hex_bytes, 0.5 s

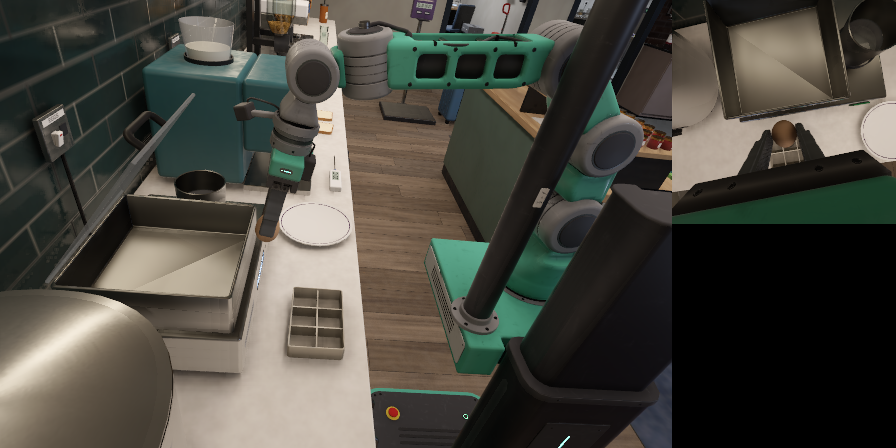R -70 402 561, -20 98 -3, -7 2 100, 40. Camera 1539, 7 57 82, 99 -12 0

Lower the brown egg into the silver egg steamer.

C3E88DA8C7E59B27A4A8D
